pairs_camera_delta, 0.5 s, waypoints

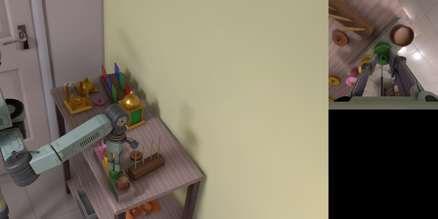R -190 210 1551, -9 76 64, -28 60 -75, 30. Base. Camera 1288, 8 -76 -64

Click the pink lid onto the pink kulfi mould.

position x=-17 y=-74 z=+39 rotation rx=-1.0 ry=+0.7 rz=-7.7 grip=+1 | base forward=+0 left=+0 turn_left=+0.0
